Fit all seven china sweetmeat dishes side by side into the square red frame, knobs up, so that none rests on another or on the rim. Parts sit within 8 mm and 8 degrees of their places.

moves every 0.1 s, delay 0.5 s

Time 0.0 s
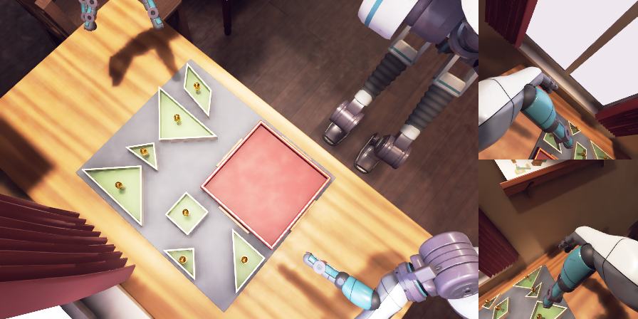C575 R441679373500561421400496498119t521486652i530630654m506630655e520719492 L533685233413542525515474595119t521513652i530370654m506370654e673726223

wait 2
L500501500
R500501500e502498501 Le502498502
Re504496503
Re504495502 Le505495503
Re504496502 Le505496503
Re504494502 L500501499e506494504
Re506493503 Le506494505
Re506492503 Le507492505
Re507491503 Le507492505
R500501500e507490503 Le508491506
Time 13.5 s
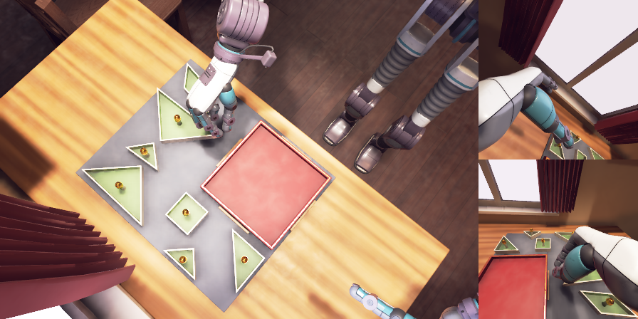C575 R497709320519589460410499455000t521547653i525567655m509555593e516689466 L549668220413542525515474595119t521514652i530370654m506370654e710673240

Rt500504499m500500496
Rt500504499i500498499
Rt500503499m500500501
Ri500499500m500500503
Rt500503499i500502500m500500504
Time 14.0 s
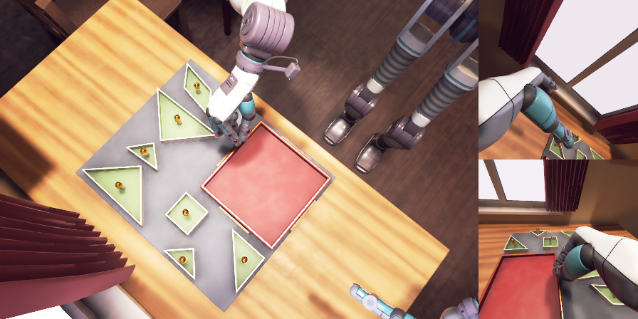C575 R502710318519590460410499456000t521549653i525565655m509554590e516690464 L549668220413542525515474595119t521514652i530370654m506370654e710673240

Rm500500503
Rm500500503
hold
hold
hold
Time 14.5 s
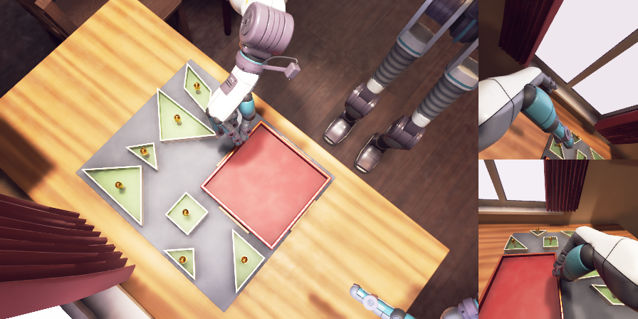C575 R502710318519590460410499456000t521547654i525563655m509554588e516690464 L549668220413542525515474595119t521514652i530370654m506370654e710673240

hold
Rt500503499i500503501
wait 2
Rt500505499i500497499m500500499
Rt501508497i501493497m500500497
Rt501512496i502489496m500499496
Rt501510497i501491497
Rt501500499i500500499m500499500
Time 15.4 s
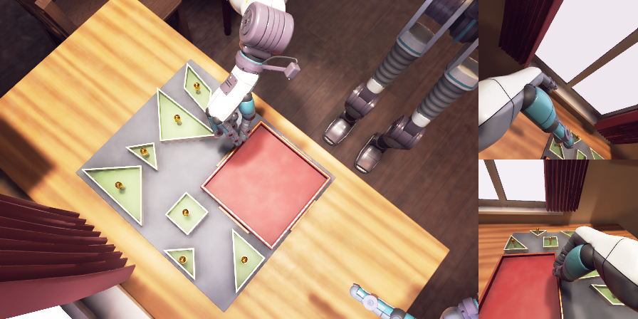C575 R502710318519590460410499456000t521548654i526566655m509554592e516690464 L549668220413542525515474595119t521514652i530370654m506370654e710673240

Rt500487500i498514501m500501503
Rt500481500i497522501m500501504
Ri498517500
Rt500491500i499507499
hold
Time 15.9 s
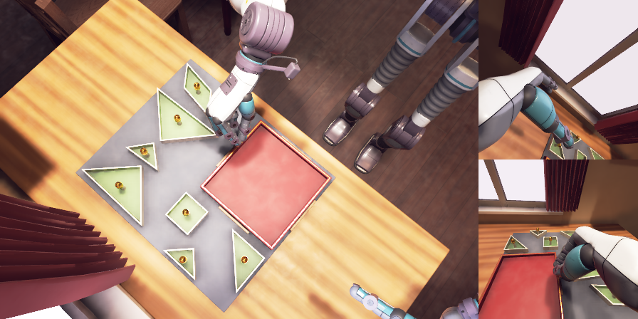C575 R502710318519590460410499456000t521550653i525566655m509553589e516690464 L549668220413542525515474595119t521514652i530370654m506370654e710673240

hold
R497501502t500500501
R489502506500499500500
R478504512500497500500t500501500
R466507518500496500500
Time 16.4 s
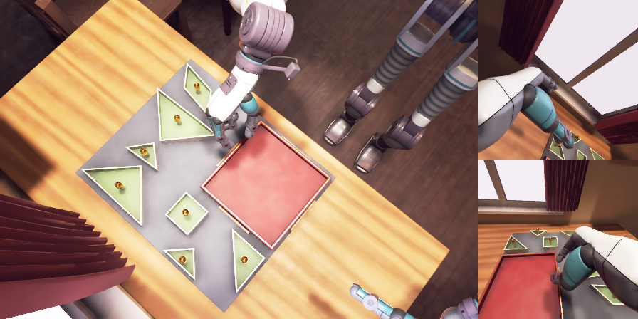C575 R502710318519590460410499456016t521532653i523584655m509555593e516690464 L549668220413542525515474595119t521514652i530370654m506370654e710673240

R458509522500494500500
R453510524500492499500
R451511525500491499500
R451513525500491500500
R454516523500492500500
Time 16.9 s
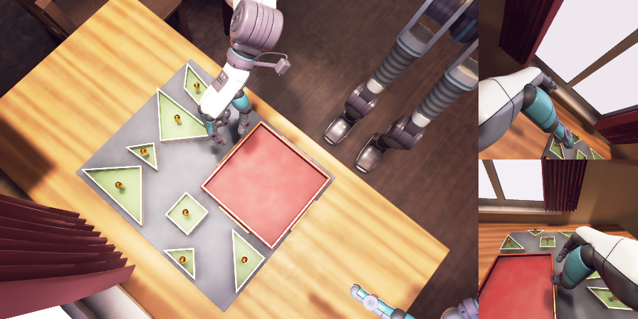C575 R494711322520590461412499453016t521533653i523584655m509555593e515684470 L549668220413542525515474595119t521514652i530370654m506370654e710673240

R459519520499494500500
R468523515499495500500t500501500
R480526509500497500500
R490524503500498500500e501509496
R497519499
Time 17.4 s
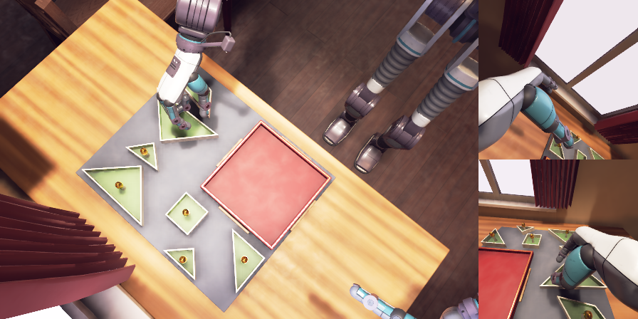C575 R471717335526590465420500440016t521533653i523584655m509555593e512666480 L549668220413542525515474595119t521514652i530370654m506370654e710673240

R501513498
hold
R501503500
hold
hold
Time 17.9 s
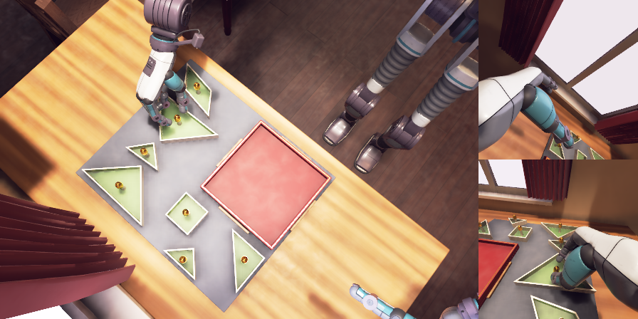C575 R461728339529589466423500436015t521534653i523584655m509555593e512667480 L549668220413542525515474595119t521514652i530370654m506370654e710673240

hold
Rt500499500
R500501499t500503500i500497500
hold
Ri500497500
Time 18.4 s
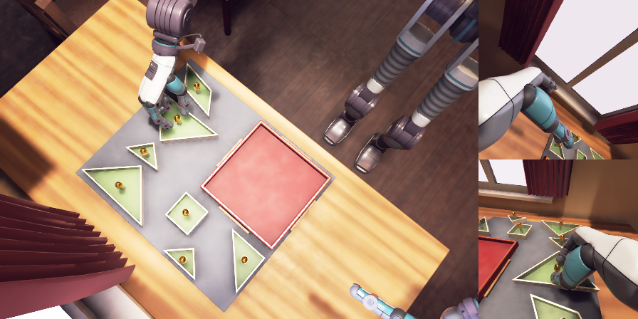C575 R462731339528590466423500436015t521534653i523584655m509555593e512669479 L549668220413542525515474595119t521514652i530370654m506370654e710673240

Rt500503500i500497500
Rt500503500i500497500
Ri500497500
Rt500503500i500496500
Rt500498500
Ri501496500
Ri501496500
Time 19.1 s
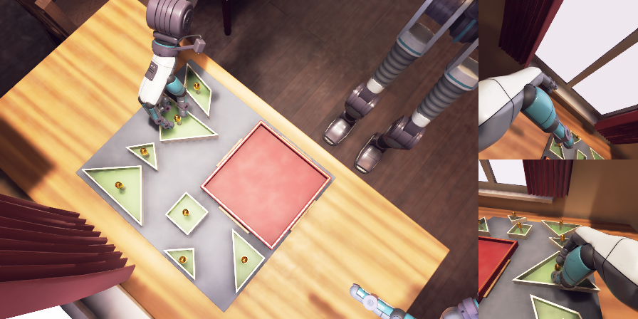C575 R462731338528590466423500436010t521537653i523580655m509555593e512669479 L549668220413542525515474595119t521514652i530370654m506370654e710673240

Ri501496500
Ri500498500
Rt500503500i500498499
Rt501507499i501494498m500500497
Rt501510498i501490497m500499496
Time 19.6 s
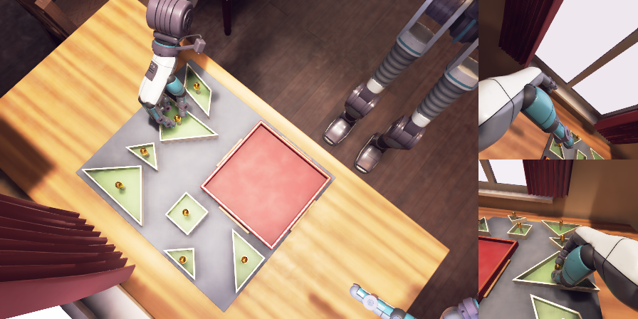C575 R462731338528590466423500436007t521537653i524575655m509555593e512669479 L549668220413542525515474595119t521514652i530370654m506370654e710673240

Rt501505499i501493498
Rt500506499i501492498m500500496
Rm500500496
Rm500500496
Rm500500496
Rt501507498m500500496
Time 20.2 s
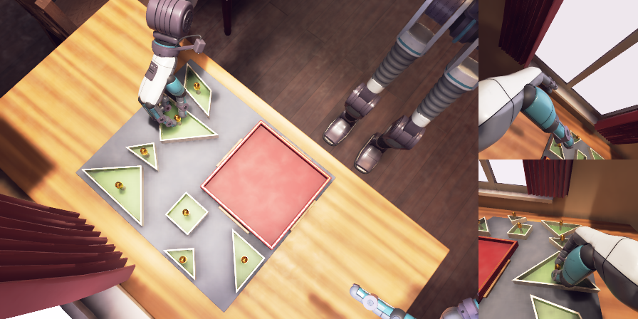C575 R462731338528590466423500436003t522539653i524572655m509554590e512669479 L549668220413542525515474595119t521514652i530370654m506370654e710673240

Ri501492497m500500496
R500499501m500500497
R500491501i502491497m500501497
R500480500
R502464498t501509498i501491498m500501499
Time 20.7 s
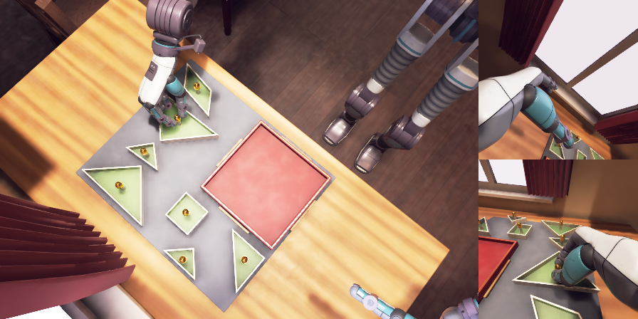C575 R462731338528590466423500436003t521540653i524572655m509554584e512669479 L549668220413542525515474595119t521514652i530370654m506370654e710673240

R507455496500499500500i501491497
R522457489500498500500t502510497i501490497
R536467481500496500500t502511497
R547481475500495500500
R551491472500495500500
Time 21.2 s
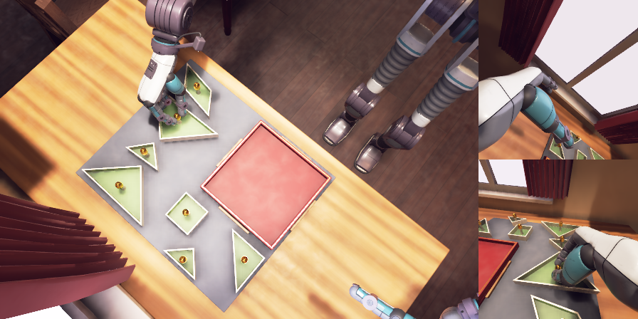C575 R462728338528590466423500436003t521540653i525571654m509555579e512667479 L549668220413542525515474595119t521514652i530370654m506370654e710673240

R553498472500495499500
R553499472500495499500
R552498472500495500500
R553499472500494500500
R553499472500494499500
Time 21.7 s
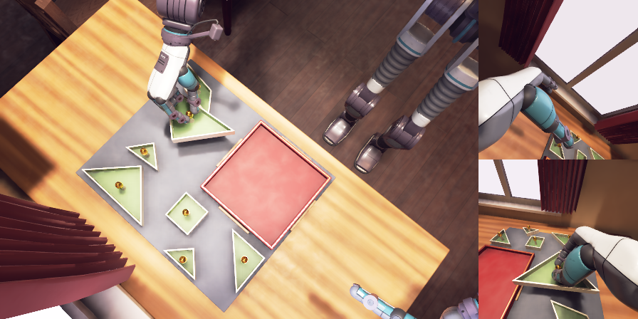C575 R477710330529590467427499432002t521540653i524571655m509555579e509665477 L549668220413542525515474595119t521514652i530370654m506370654e710673240

R552501472500495499500
R548505474500496500500
R543511477500496500500
R531519484
R520524490
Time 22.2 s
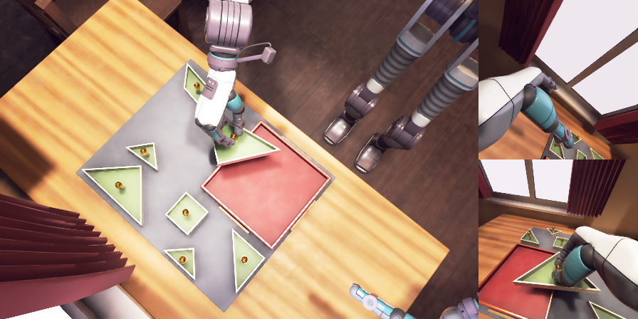C575 R501710317532590470432499427002t521540653i524571655m509555579e510678467 L549668220413542525515474595119t521514652i530370654m506370654e710673240

R509522496500499500500
R504517499
R500509500
hold
R499500500
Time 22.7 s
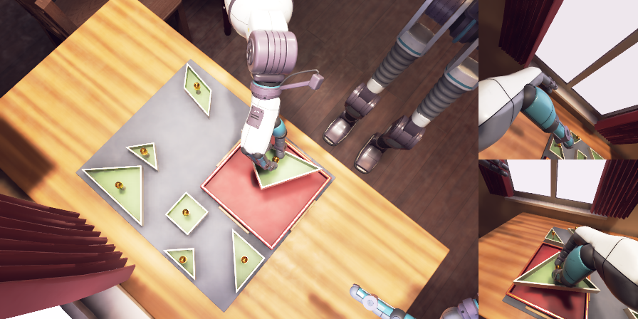C575 R525716304534590472437500422002t521540653i524571655m509555579e514696452 L549668220413542525515474595119t521514652i530370654m506370654e710673240

hold
hold
hold
R501502499500501500500
R502506498500502501500
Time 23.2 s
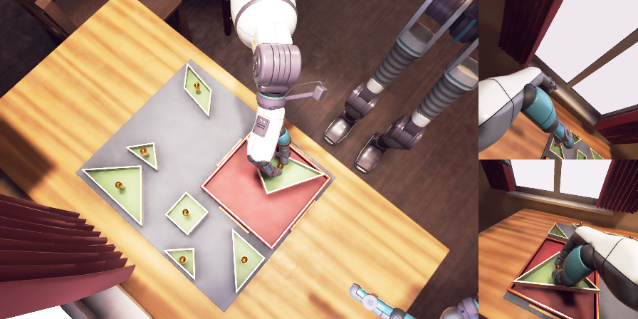C575 R526722303535590473438500421002t521540653i524571655m509555579e516698452 L549668220413542525515474595119t521514652i530370654m506370654e710673240

R503509499500502501500
R502510502500502501500
R505509508500506500500
R508507514500512500500
R511505517500515500500
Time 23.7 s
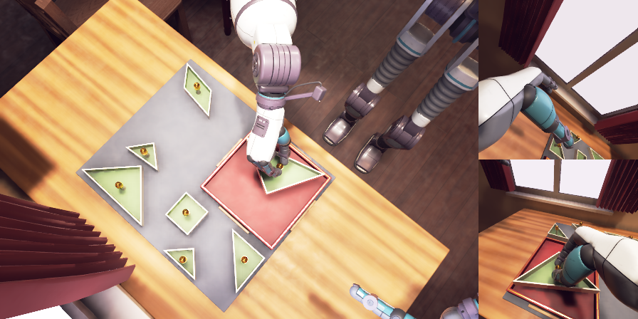C575 R526722303534590472438500422002t521540653i524571655m509555579e516698452 L549668220413542525515474595119t521514652i530370654m506370654e710673240

R511503517500515500500
R508502513500511500500e513508509
R504502507500506500500
hold
R500502501t503511497
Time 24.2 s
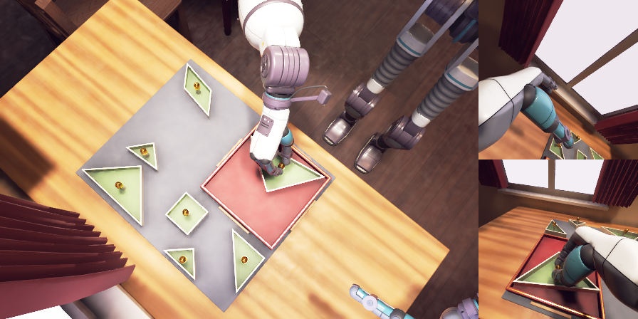C575 R528727305531590469430500428002t521540653i524571655m509555579e521702455 L549668220413542525515474595119t521514652i530370654m506370654e710673240

hold
hold
hold
R500500500t502505499i501495499
Rt500499500i500499500
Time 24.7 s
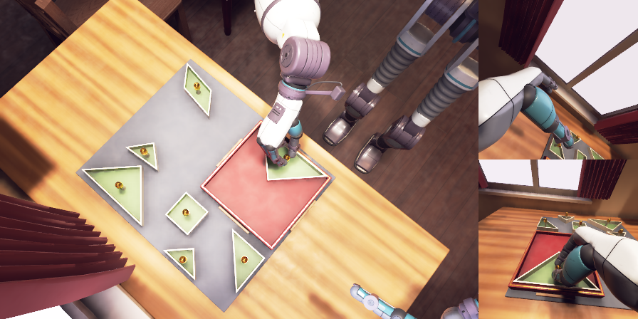C575 R531729310526590464420499440002t521540653i524571655m509555579e527706459 L549668220413542525515474595119t521514652i530370654m506370654e710673240

Ri500501500
hold
Rt500499500i500501500
hold
Rt500495500i499505500
Rt500496500i499505499
Rt500498500m500500501
Ri499504500m500499506
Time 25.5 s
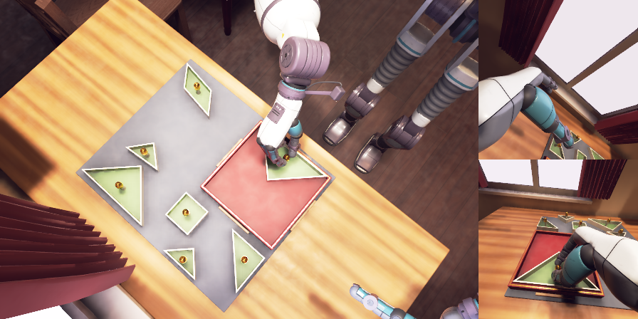C575 R531729310526590464420500440005t521538653i524573655m509555579e527706459 L549668220413542525515474595119t521514652i530370654m506370654e710673240

R499495500t500499500i499505500m500499505
R496485501500501500500m500499509
R486477501500503500500
R473476500500506500500i500501500m500500506
R460482497500509500500
R451490495500512500500m500500503
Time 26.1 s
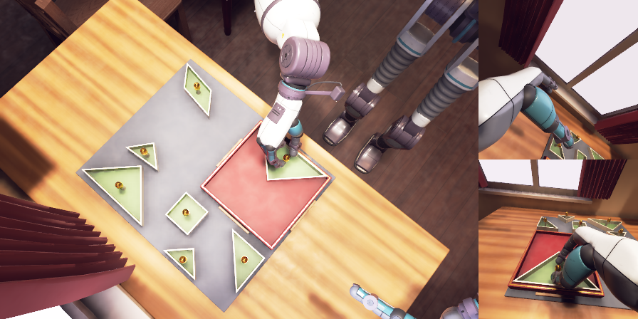C575 R531728310526590464420500440012t521535653i523580655m509554583e527706459 L549668220413542525515474595119t521514652i530370654m506370654e710673240

R448496493499514500500e495500490
R449499493499515500500
R451500493499516500500
R452500493499517500500
R453500493499518500500
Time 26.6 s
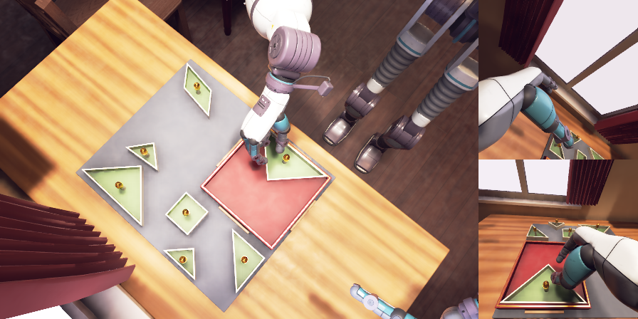C575 R519719310523590462415500448014t521534653i523582654m509554591e523703457 L549668220413542525515474595119t521514652i530370654m506370654e710673240

R453500493499518501500
R453501493499518501500e499508474
R454501492499518501500e498506473
R454501492500518501500e498506471
R454500492499518501500e498506468
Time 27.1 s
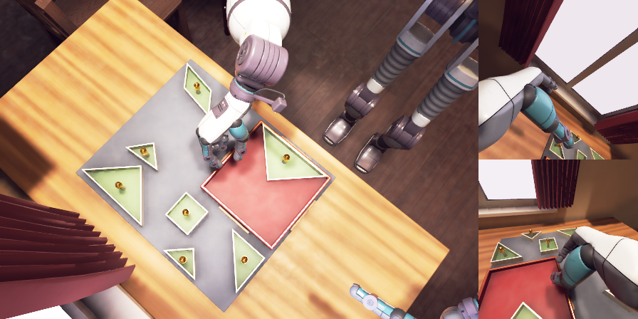C575 R490718307512588455403500476014t521534653i523582654m509554592e522706448 L549668220413542525515474595119t521514652i530370654m506370654e710673240

R453501492499518501500e498504468
R452502492499518501500e497502466
R451502491500517501500e496500465
R451507490500516501500e495499465
R453509489499514502500
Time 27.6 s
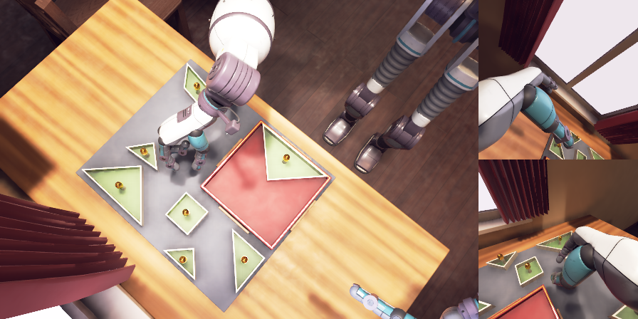C575 R468718304499588452400500503014t521534653i523582654m509554592e521709437 L549668220413542525515474595119t521514652i530370654m506370654e710673240

R456512489499512502500
R465516490500509501500
R476519491500506501500
R486520492500504502500
R493517494
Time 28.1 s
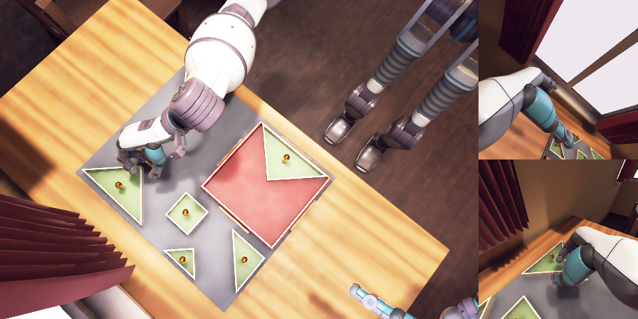C575 R443720300485587453405501532014t521534653i523582654m509554592e519709421 L549668220413542525515474595119t521514652i530370654m506370654e710673240

R498512496
R500507499
hold
hold
hold
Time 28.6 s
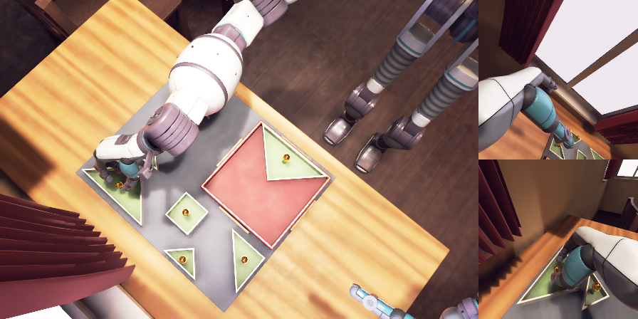C575 R429728296479587455410500543014t521534653i523582654m509554592e518709408 L549668220413542525515474595119t521514652i530370654m506370654e710673240

hold
R500500501t501503500i500498500e498498503
R500501502t501502500i500499500
Rt501506499i501495499m500501498
R501501501t500501500i500499500m500501501
Rt500503501i500497501
Rt500502501
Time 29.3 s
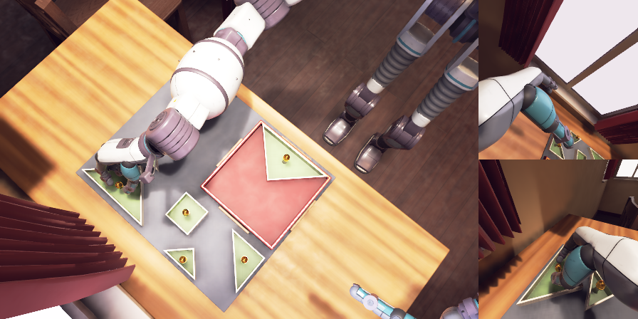C575 R428731295478587455410499543014t521534653i523582654m509554592e519710407 L549668220413542525515474595119t521514652i530370654m506370654e710673240

Rt500504500i501496500
Rt500506500i501494500
Ri501494500
Rt499500500i500497500
Rt500504498i500496498m500500499
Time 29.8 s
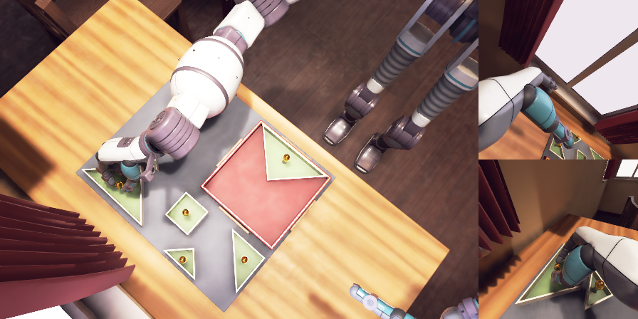C575 R429731296478587455410499543009t522537653i523579655m509555593e519709408 L549668220413542525515474595119t521514652i530370654m506370654e710673240

Rt501508497i501493497m500499496
Rt501512496i502490496
Rt501511497m500500496
Rm500500496
Rm500500496
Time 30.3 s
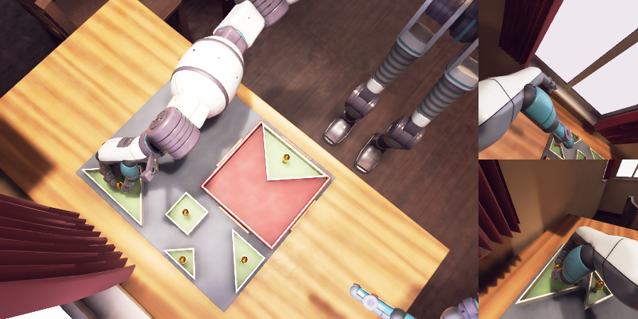C575 R429731296478587455410499543003t522541654i524575656m509555593e519709408 L549668220413542525515474595119t521514652i530370654m506370654e710673240

Rm500500496
hold
Rm500500496
R500498500
R500490500m500500496
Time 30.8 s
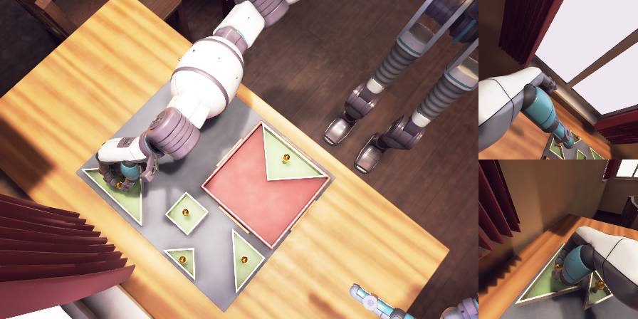C575 R429731296478587455410499543001t522542653i524574654m509554588e519709408 L549668220413542525515474595119t521514652i530370654m506370654e710673240

R500480500
R502466500500497500500
R507458500500494499500m500501498e488488505
R520457499500489500500e489489513
R534466498500485500500e494494519
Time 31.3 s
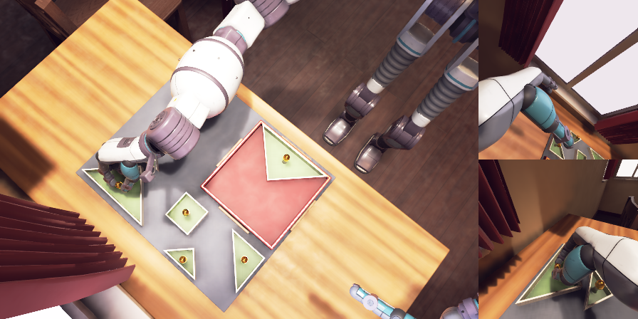C575 R429731296478587455410499543001t522542653i524574654m509554582e519709408 L549668220413542525515474595119t521514652i530370654m506370654e710673240

R544481496500482500500e499500523
R546491496500481499500e501502524
R546498496500480499500e502502524
R543498496500480499500e502501523
R542500496500480499500e501499522
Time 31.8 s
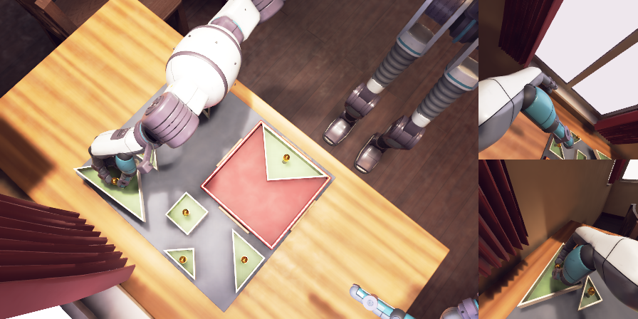C575 R434713295483587453406499533002t521542653i525574654m509555578e515705412 L549668220413542525515474595119t521514652i530370654m506370654e710673240

R541500496500479499500e500498521
R540500496499479499500e499496520
R539500496499479499500
R538501496500480499500
R538500495500479499500
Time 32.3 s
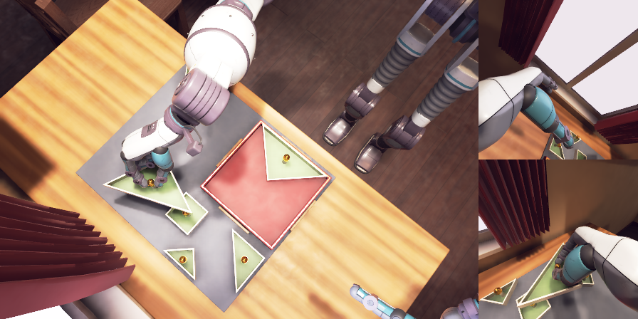C575 R457709292498587451400499501002t521542653i525574654m509555578e516706424 L549668220413542525515474595119t521514652i530370654m506370654e710673240

R539500495499479499500
R539499495499479499500t503510497
R539500495500480499500
R540500495500480499500
R542500495500480499500
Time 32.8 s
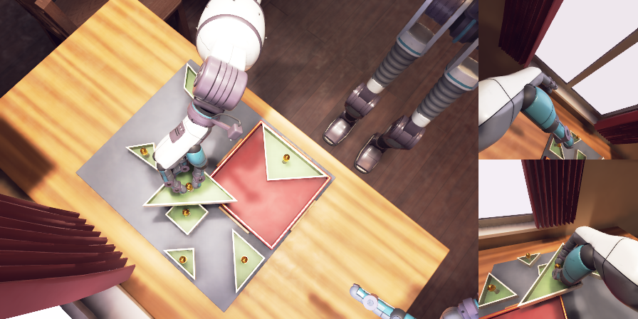C575 R476710290514587453405499469002t521542653i525574654m509555578e515704431 L549668220413542525515474595119t521514652i530370654m506370654e710673240

R543500495500480499500
R545500494499480499500e496496496
R547501493499480499500
R547504494500482499500
R544508494500485499500
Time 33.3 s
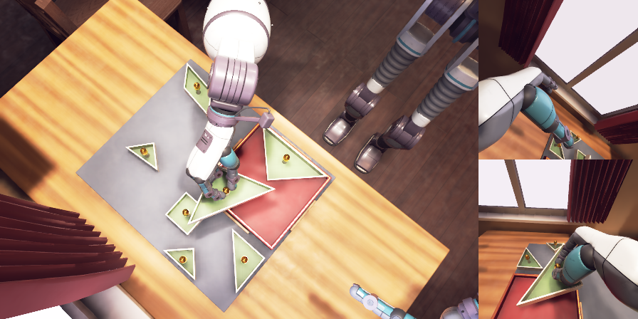C575 R498710287531587462423499436002t522542653i525574654m509555578e514702434 L549668220413542525515474595119t521514652i530370654m506370654e710673240

R535514495500489499500
R525519496500492499500
R514519498500495499500
R506515500
R501509501
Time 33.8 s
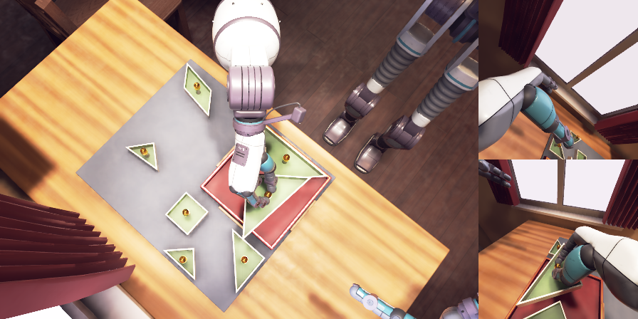C575 R522711284541587474448499414002t522542653i525574654m509555578e513702430 L549668220413542525515474595119t521514652i530370654m506370654e710673240

R500504500
hold
hold
hold
R501502501499502501500
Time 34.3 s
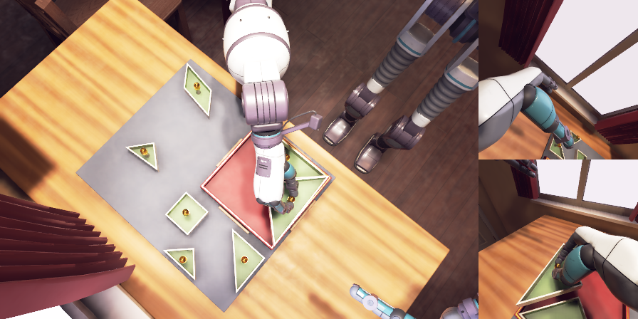C575 R531719283545587479457500410002t522542653i525574654m509555578e516705429 L549668220413542525515474595119t521514652i530370654m506370654e710673240

R502506501499503502500
R502508501499503502500
R501508501
R501505502
R500503504
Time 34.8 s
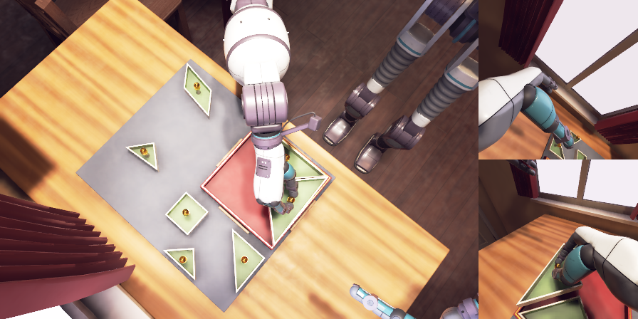C575 R531720283545587478457500410002t522542653i525574654m509555578e516705429 L549668220413542525515474595119t521514652i530370654m506370654e710673240

R500500505
R500501505
R500501503
R500502502
R500504500
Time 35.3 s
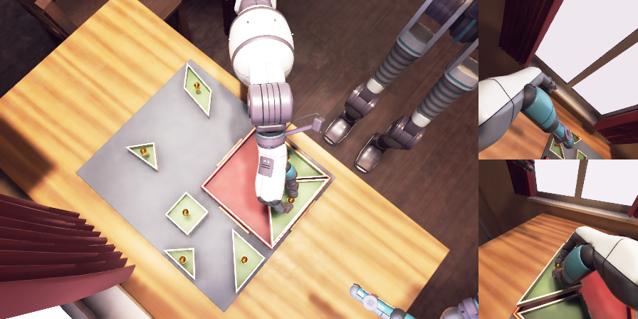C575 R532724283542588476454498411002t522542653i525574654m509555578e518707431 L549668220413542525515474595119t521514652i530370654m506370654e710673240

R500507500
R501509499
R502507498
R503505498
R502504499
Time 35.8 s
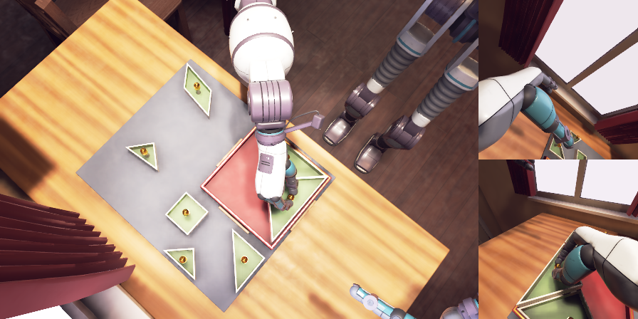C575 R532725285542588476454497411002t522542653i525574654m509555578e519707434 L549668220413542525515474595119t521514652i530370654m506370654e710673240

Rt504510497
R500501500
hold
hold
hold
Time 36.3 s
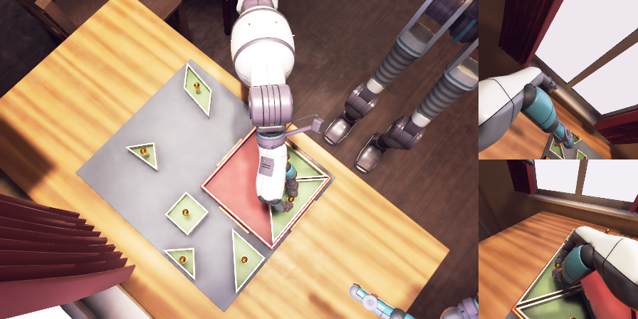C575 R533728284542588476454498411002t522542653i525574654m509555578e520708433 L549668220413542525515474595119t521514652i530370654m506370654e710673240

R500500500t501505499i500495499
Rt499500500i500499500
Rt500499500i500501500
hold
Rt500499500i500501500
Rt500499500i500501500
Rt501497500i500503500
